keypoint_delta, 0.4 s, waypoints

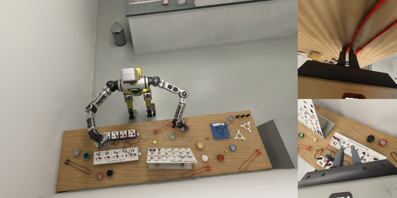R -412 1382 185, 44 79 -43, -70 0 -72, 23. L 319 1671 409, 63 77 -13, 21 -1 98, 10. Base. Camera 2467, -5 91 42, 100 5 0

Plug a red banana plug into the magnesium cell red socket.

R500500500525500526475500474 L499461498499498484503498504 B500500500
